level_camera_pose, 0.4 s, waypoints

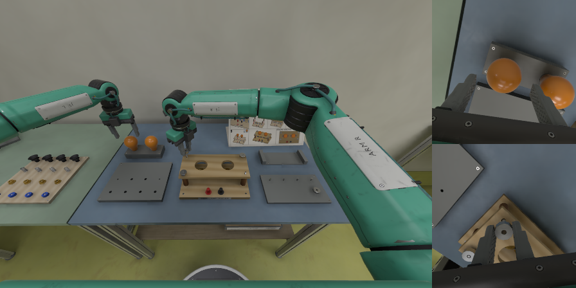R -125 425 426, 0 100 -1, 58 1 82, 24. L -416 423 529, 0 100 -1, 99 0 17, 79. Base. Head 0 42. Camera 552, 0 67 74, 100 0 0
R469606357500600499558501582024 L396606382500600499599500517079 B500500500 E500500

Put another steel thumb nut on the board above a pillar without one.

R469611357500600499555501583008 L396606382500600500599500517079 E499500
